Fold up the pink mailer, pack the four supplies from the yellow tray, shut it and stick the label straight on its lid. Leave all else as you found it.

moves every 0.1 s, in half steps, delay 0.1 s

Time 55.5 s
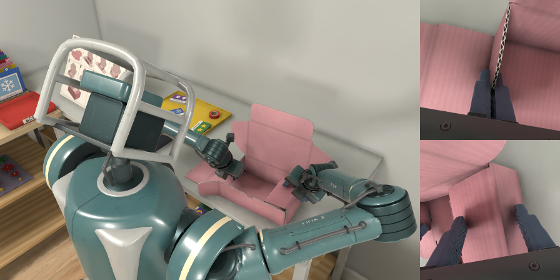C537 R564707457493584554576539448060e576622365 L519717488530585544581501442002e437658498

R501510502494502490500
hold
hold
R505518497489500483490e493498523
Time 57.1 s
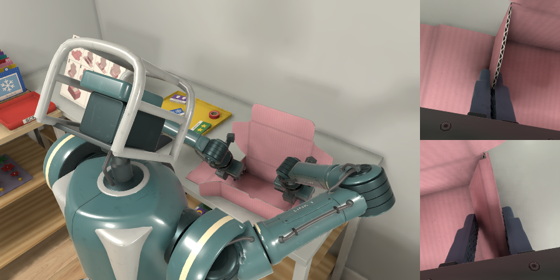C537 R568714455525590536581500442028e574626376 L520717487531585543581501441002e437658498

R503496498e506512491
R502496499e504510495
R500496500e503510498
R499492503e502508499
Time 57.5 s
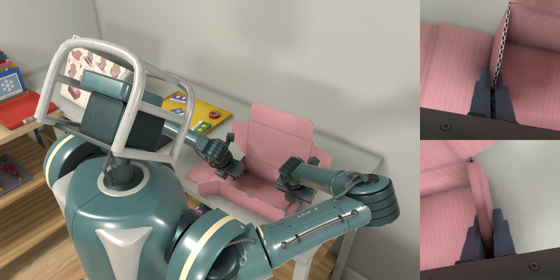C537 R568713454525590536581501441009e576630372 L519717488531585544581501442002e437658498

Re500502500
hold
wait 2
R499506503500500500507
R499514503
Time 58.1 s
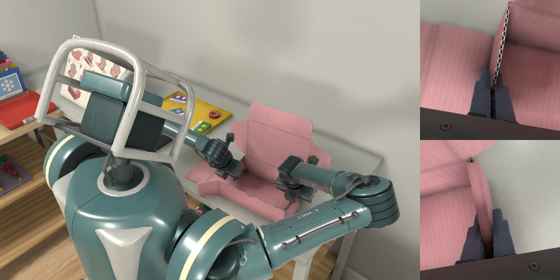C537 R569713454526590536581500441009e576630372 L519717488531585544581500442002e437658498

R498518501
R498520501500500500500
R498528501
R498534501
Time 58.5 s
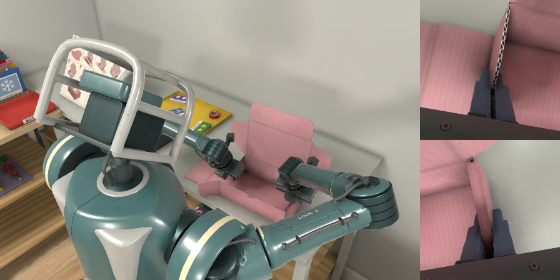C537 R569714455525590536581500442009e577631372 L519717488530585544581501442002e437658498

R497532499498500501507
R497532499
R497526499
hold
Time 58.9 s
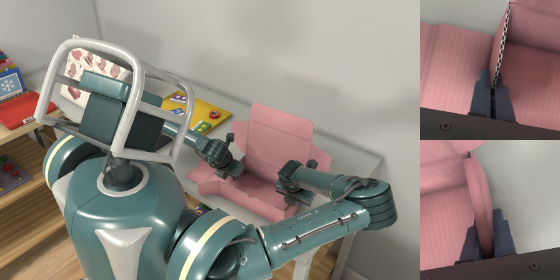C537 R569717455525590536581500442010e577633373 L519717488530585544581501442002e437658498

hold
R498522501 L502502499499502498522
R499524503
L500502500
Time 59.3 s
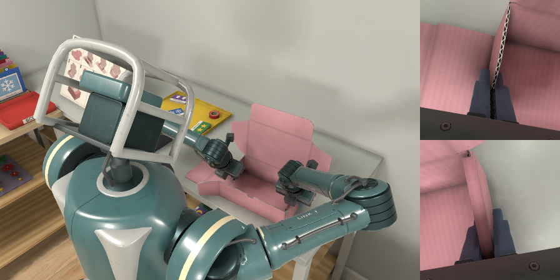C537 R569717455525590536581500442009e577633373 L519717487531585544581501442008e437658498

L498496501
L492476491
L485454479
L481448477500506500500
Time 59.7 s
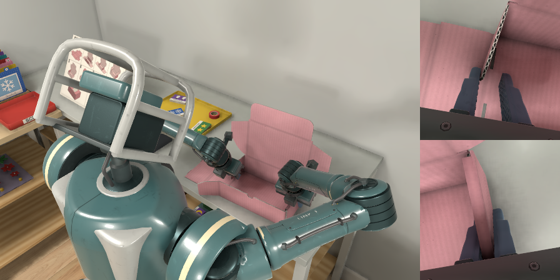C537 R569717455525590536581500442009e577633373 L518713486531584543581500441024e436658499

L480452487503514501500e479464508
L478468507506534499500
L480480524510556496500
L480486532510564496500
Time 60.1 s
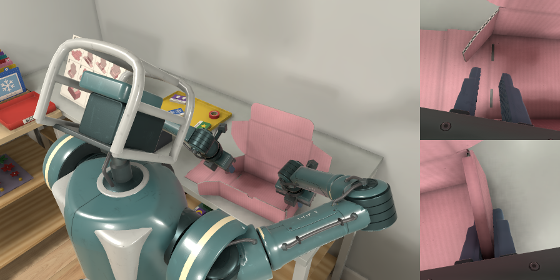C537 R569717455525590536581500442009e577633373 L512703485543582538563502423024e424650501

L480488532510564496500
L480488532511564495500
L478488533511566495500
Re500512507 L481488533511564498500e429480488
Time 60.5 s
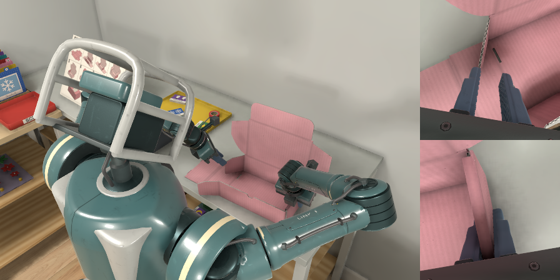C537 R569717455525590536581500442009e577633373 L508700491558579521525508403024e407649501

Re500512507 L483488529510558496500e448482488
L489492521507538496500e469492491
L496498509503516498500
hold
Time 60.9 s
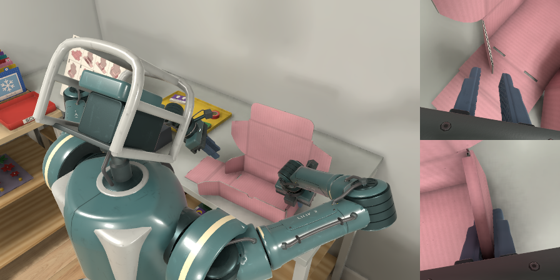C537 R569717455525590536581500442009e577633373 L504698496564576504491513401024e395646499

R501522502
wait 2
L502504503
L505504504
hold
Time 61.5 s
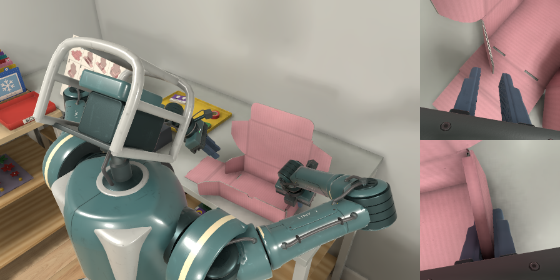C537 R569717455525590536581500442009e577633373 L504698496564576504490514401024e395646499

hold
L501502502
hold
L501506509503508498497
L500516523511526491500
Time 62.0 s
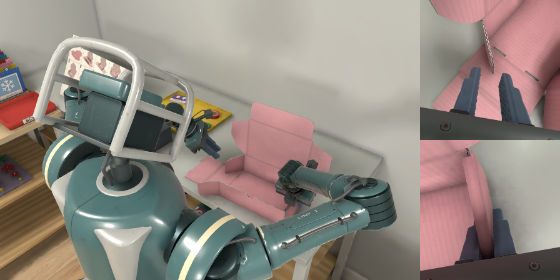C537 R569717455525590536581500442009e577633373 L505698496565576504489514402024e395646499

L502526537518540484497
L509536544525546480497
L516542542530546479500
L525548536533544482497
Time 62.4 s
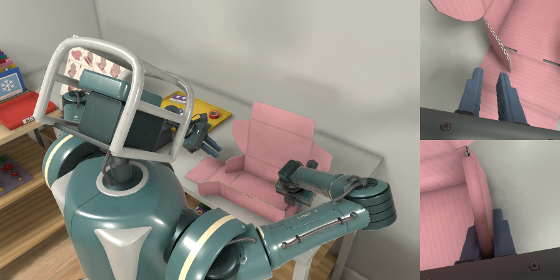C537 R569717455525590536581500442009e577633373 L506706505574567493461535415018e393652498

L534546528533538484500
L551530511520520495497
L558516487507504507500
L535504457505494516497
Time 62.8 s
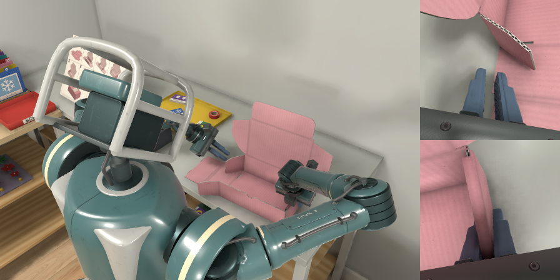C537 R568717455525590535581500442009e577633373 L515712507576564490449549429012e400658499

L507500435508488521500
L509500428514484529497e547464508
L530502434518480536500e584482507
L553504453528476537497
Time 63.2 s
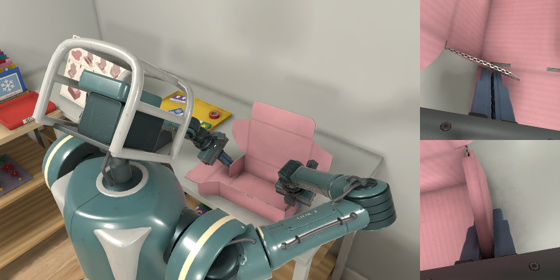C537 R568717455525590535581500442009e577633373 L519712494563578502447545428001e410650501

L567504472536474532500
L575506496540476520500
L571506512539480509500
L543504513523488502500
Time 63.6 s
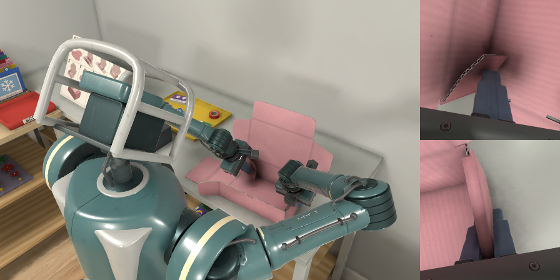C537 R568717455525590535581500442009e577633373 L533713489544583535451555432000e439648499

L509502504504498500500
L462500495479510497500
L426500492460520492500
L419500513456526478500
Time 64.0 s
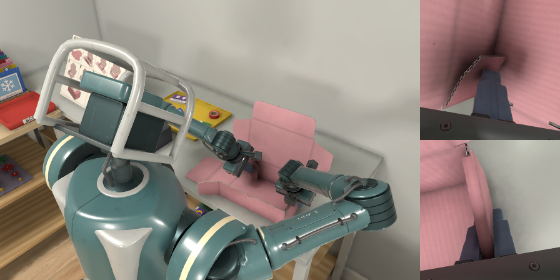C537 R569717455525590535581500442009e577633374 L528712489547584526449550430000e434648500

L426494532459526469500e340510515
L431464522470516481500
L437438497481504500500
L445440468488500515500
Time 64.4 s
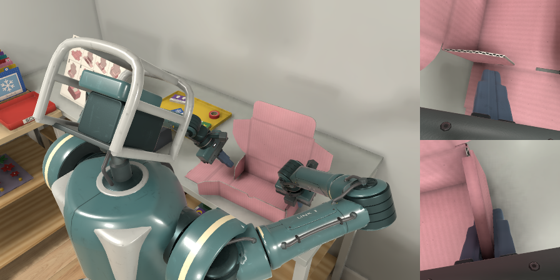C537 R568717455525590535581500442009e577633373 L514707492560580502447542426000e411648502

L447458448491498520500
L451482429495496522500
L453502416498494523500e516476499
L456510410499494524500
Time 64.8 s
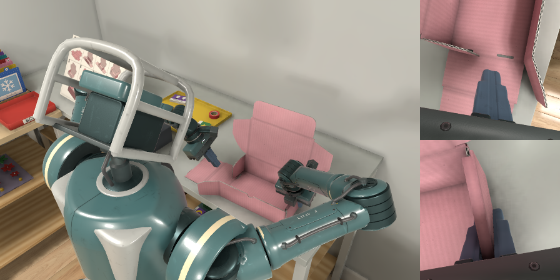C537 R568717455525590535581500442009e577633374 L503699479549587499444530423000e404642501

L458514413499496524500
L468528433499498517500
L478546457499498510500
L489562479499498506500
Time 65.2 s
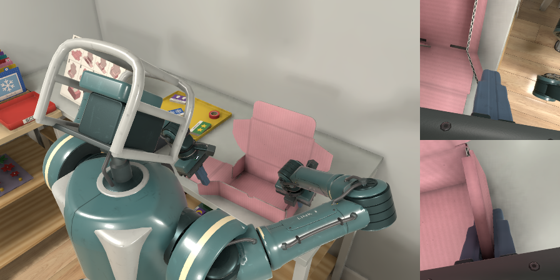C537 R568717455525590535581500442009e577633374 L494704463536593500443522421000e411640501

L496568498
L498542523492502495500e471522499
L497510544487504487500e433506495
L501496554482504483500
